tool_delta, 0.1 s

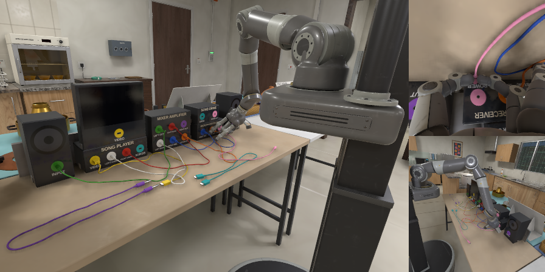R 140 423 1293, -42 86 27, -67 -9 -74, 4, tips 0 -18 158, 30 119 162, 0 10 160, -30 115 165. Base. Camera 437, 1 32 95, 100 -4 0

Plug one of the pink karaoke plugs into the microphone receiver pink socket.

R490502483501500500496t500507496i500494504m500488493r500499501 B500500500
